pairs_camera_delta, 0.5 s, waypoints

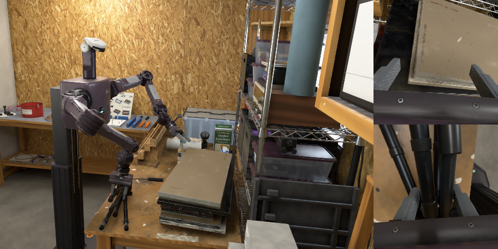R -352 366 1538, -20 96 17, -98 -20 -4, 51. L 0 104 1903, 72 67 -18, -24 0 -97, 110. Base. Camera 861, 6 -96 -27

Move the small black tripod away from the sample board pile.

R: position x=+0 y=+1 z=+0 rotation rx=-0.1 ry=+0.1 rz=+0.0 grip=-16 | L: position x=+1 y=+0 z=+0 | base forward=+0 left=+0 turn_left=+0.0
